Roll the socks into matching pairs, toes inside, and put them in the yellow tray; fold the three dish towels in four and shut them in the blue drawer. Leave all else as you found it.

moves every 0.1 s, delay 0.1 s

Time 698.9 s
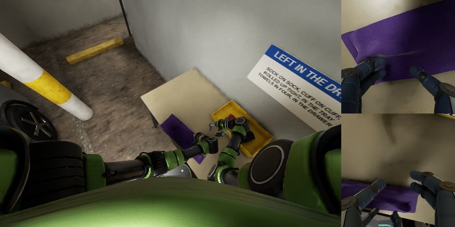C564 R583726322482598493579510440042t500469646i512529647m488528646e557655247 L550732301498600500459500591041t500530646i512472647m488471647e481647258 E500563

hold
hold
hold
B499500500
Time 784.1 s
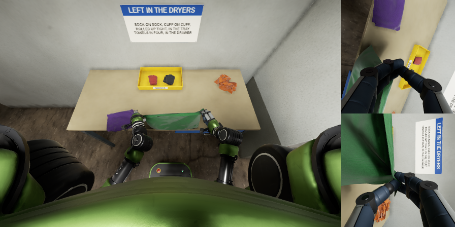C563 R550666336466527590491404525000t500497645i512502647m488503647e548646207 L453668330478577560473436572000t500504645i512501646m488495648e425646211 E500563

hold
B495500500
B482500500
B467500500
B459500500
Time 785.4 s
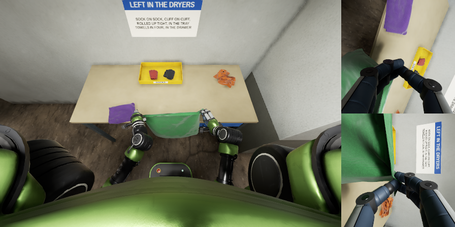C563 R548666334467527591491404526000t500497645i512502647m488503647e544645203 L451668330479577560474436573000t500504645i512501646m488495648e421645209 E500563

hold
hold
hold
hold
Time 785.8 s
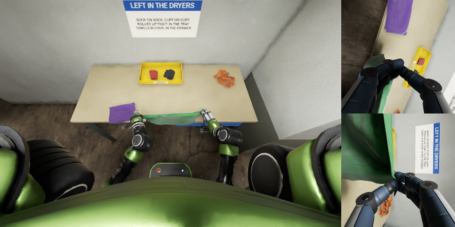C563 R547666334467526590491404525000t500497645i512502647m488503647e544647206 L450669329478576561473435572000t500504645i512501646m488495648e421647211 E500563

hold
hold
hold
hold
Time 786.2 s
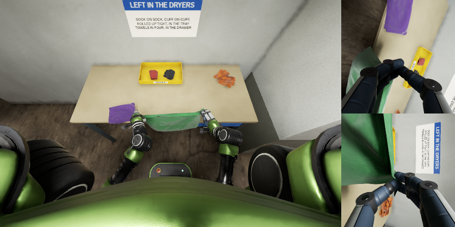C563 R548665333467527591491404525000t500497645i512502647m488503647e544645203 L451668329479577561474436572000t500504645i512501646m488495648e421645210 E500563

hold
hold
hold
hold
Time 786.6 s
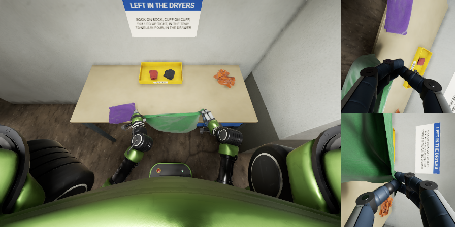C563 R548665333467527591491404525000t500497645i512502647m488503647e544645204 L451668329479577561474436572000t500504645i512501646m488495648e421645211 E500563

hold
hold
hold
hold
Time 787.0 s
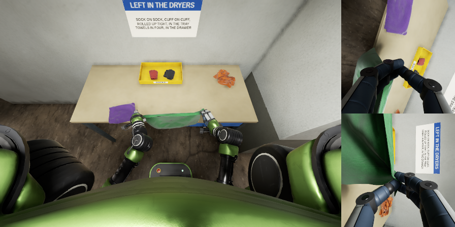C563 R548665333467527591491404525000t500497645i512502647m488503647e544645204 L451668329479577561474436572000t500504645i512501646m488495648e421645210 E500563

hold
hold
hold
hold
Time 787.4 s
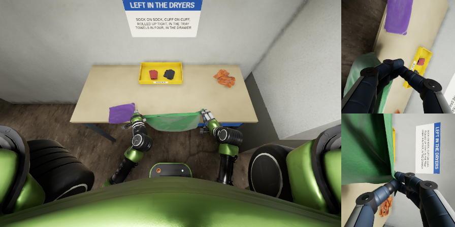C563 R548665333467527591491404525000t500497645i512502647m488503647e544645204 L451668329479577561474436572000t500504645i512501646m488495648e421645210 E500563

hold
hold
hold
hold
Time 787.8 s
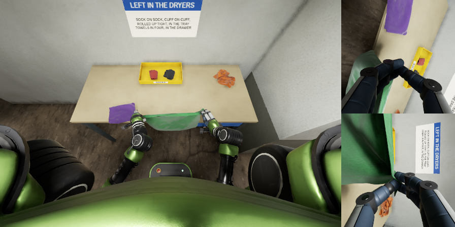C563 R548665333467527591491404525000t500497645i512502647m488503647e544645204 L451668329479577561474436572000t500504645i512501646m488495648e421645210 E500563

hold
hold
hold
hold
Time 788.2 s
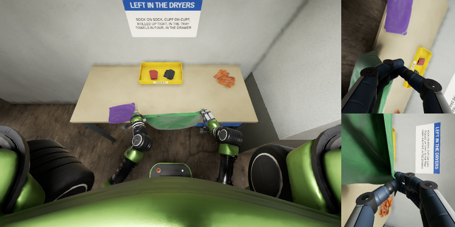C563 R548665333467527591491404525000t500497645i512502647m488503647e544645204 L451668329479577561474436572000t500504645i512501646m488495648e421645210 E500563

hold
hold
hold
hold
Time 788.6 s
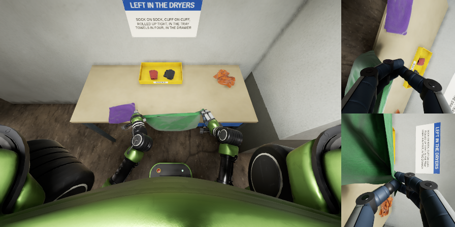C563 R548665333467527591491404525000t500497645i512502647m488503647e544645204 L451668329479577561474436572000t500504645i512501646m488495648e421645210 E500563

hold
hold
hold
hold
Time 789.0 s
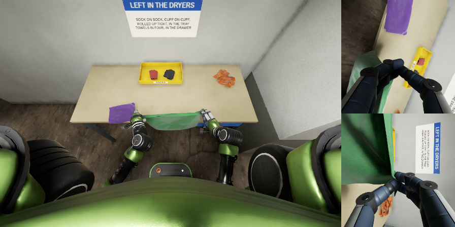C563 R548665333467527591491404525000t500497645i512502647m488503647e544645204 L451668329479577561474436572000t500504645i512501646m488495648e421645210 E500563

hold
hold
hold
hold
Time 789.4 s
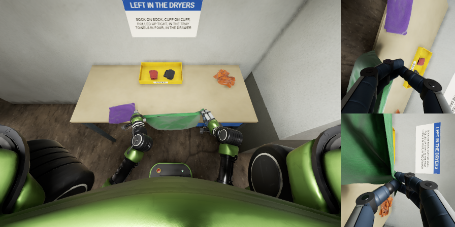C563 R548665333467527591491404525000t500497645i512502647m488503647e544645204 L451668329479577561474436572000t500504645i512501646m488495648e421645210 E500563

hold
hold
hold
hold
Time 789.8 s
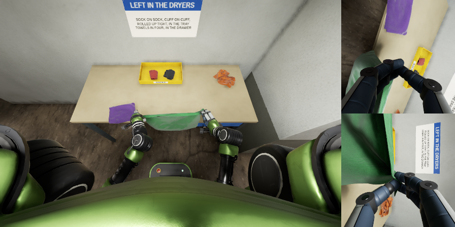C563 R548665333467527591491404525000t500497645i512502647m488503647e544645204 L451668329479577561474436572000t500504645i512501646m488495648e421645210 E500563

hold
hold
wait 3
R500503500498500499500 L500502501
R501506500496500499500 L500504503
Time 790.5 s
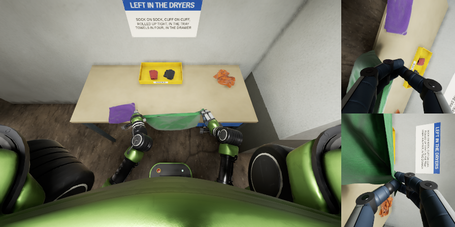C563 R548665333467527591491404525000t500497645i512502647m488503647e544645204 L451668329479577561474436572000t500504645i512501646m488495648e421645210 E500563

R501511500494500498500 L500508505
R501515501492500497500 L500511507
R501519501490500496500 L500515508
R501521502488500495500 L500517509
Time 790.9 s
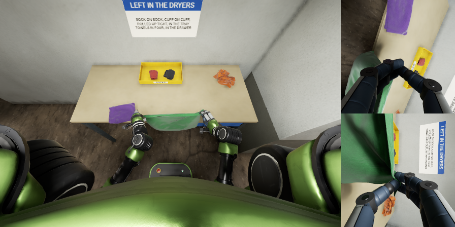C563 R548668333468532589490405530000t500497645i512502647m488503647e545646206 L451670330479577561474436572000t500504645i512501646m488495648e422646211 E500563

R501522502488500495500 L500519510
R501523502488500495500 L500520510500499501500
R501524503490500496500 L500522510
R501525504492500497500 L500523509
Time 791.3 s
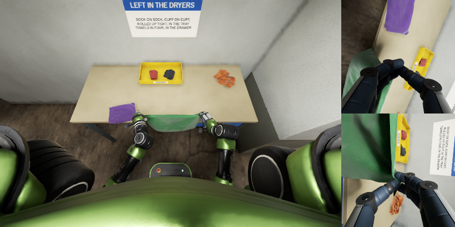C563 R548675334470544585485410541000t500498645i512502647m488503647e548648210 L451675333479577561474436572000t500504645i512501646m488495648e424647212 E500563

R500526505494500498500 L500526509
R501527507496500499500 L500527509
R500526510497500499500 L499527509
R500525511497500499500 L499525510
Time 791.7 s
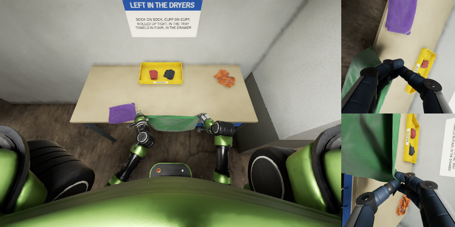C563 R548683335471551581483414548000t500498645i512502647m488503647e550650214 L451683336478576561474436572000t500504645i512501646m488495648e426648214 E500563

R500521513 L500522511
R500518514498500499500 L500519513
R501515515 L500516515
R501513517 L499514517
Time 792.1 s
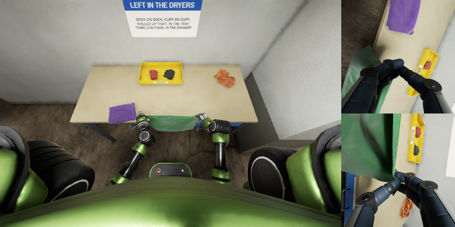C563 R548691339471553580482415550000t500498645i512502647m488503647e551651218 L451690339478576561474436572000t500504645i512501646m488495648e429649217 E500563

R501512519 L499513519
R500511521 L499511521
R500509522 L499508522
R500506522 L500506522
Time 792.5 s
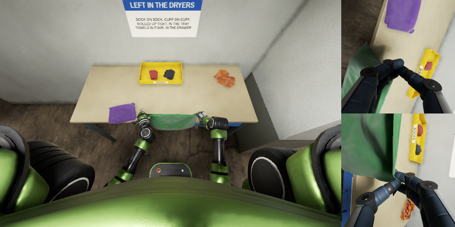C563 R548695345471554579482416551000t500498645i512502647m488503647e552653224 L451695345478576560474436572000t500504645i512501646m488495648e432651221 E500563

R500504519 L500504519
R500502515 L500502515
R501501509 L499501509
R501500504
